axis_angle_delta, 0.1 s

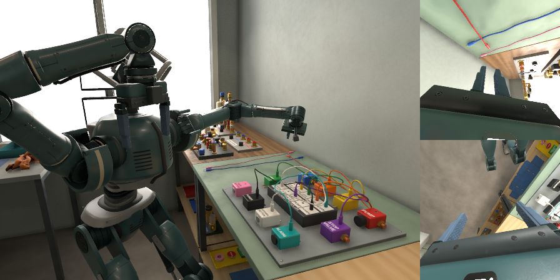R 299 -189 367, 0 0 -100, 0 100 0, 110. L 361 736 150, -30 65 -70, -95 -25 18, 19. Base. Camera 750 -601 519, -54 80 -27, 83 55 -3

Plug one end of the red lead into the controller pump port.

right position: 0.0 0.0 0.0
left position: -1.5 5.6 -3.1; rotation: 0.28 -0.53 0.80 11.8
base: 0.0 0.0 0.0
